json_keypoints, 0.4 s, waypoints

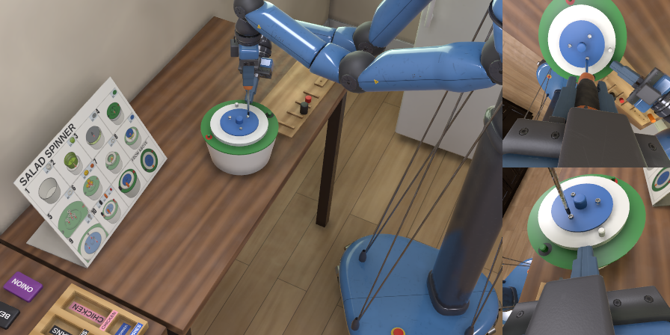R 558 -257 132, 26 78 -57, 95 -32 1, 0. L 567 -177 281, 1 1 -100, -2 -100 -1, 30. Base. Camera 651 1219 1458, -5 -67 -74, -100 6 0
{"right": {"points": [526.8, -350.4, 200.4, 549.0, -253.7, 132.1, 568.0, -260.1, 132.2]}, "left": {"points": [565.7, -178.4, 400.6, 566.4, -202.1, 280.3, 567.5, -152.4, 280.8]}, "base": [0.0, 0.0, 0.000]}

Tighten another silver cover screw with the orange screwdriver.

{"right": {"points": [527.3, -349.5, 195.9, 549.1, -253.3, 126.8, 568.3, -259.7, 126.9]}, "left": {"points": [568.2, -178.0, 399.8, 575.5, -183.0, 279.7, 559.5, -170.4, 280.0]}, "base": [-0.1, 0.1, 0.000]}
